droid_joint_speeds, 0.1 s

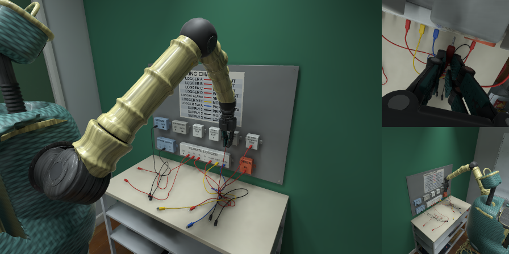R joints 138 19 9 92 -27 -45 12, 830 -324 285, 8 0 -100, 1 -100 0, 11. Torso joints 709. Camera -180 -747 766, 79 52 -34, 54 -84 -2

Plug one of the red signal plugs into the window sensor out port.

[-0.07, -0.01, 0.03, -0.12, 0.02, -0.06, -0.03, 1.00, 0.000]
